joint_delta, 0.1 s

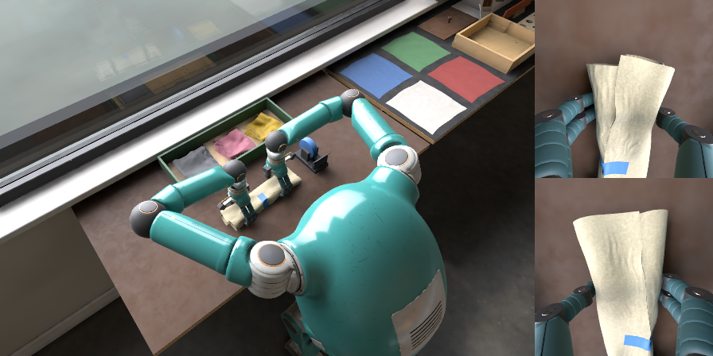R joints 101 51 -75 115 -98 86 85, 428 -72 16, -1 0 -100, -100 -3 1, 68, tips 0 -42 145, 12 42 146, -12 43 146. L joints 111 58 -89 120 -93 74 89, 415 99 17, -1 -1 -100, 100 3 -1, 71, tips 0 45 146, 12 -44 147, -12 -42 147. Torso joints 375. Base. Camera -185 440 1119, 48 -37 -80, -63 -78 -2

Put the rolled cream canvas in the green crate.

R500500499501498499501511t500494500i500507500m500503500 L499500500499500499499496t500499500i500503500m500501500 B500500500
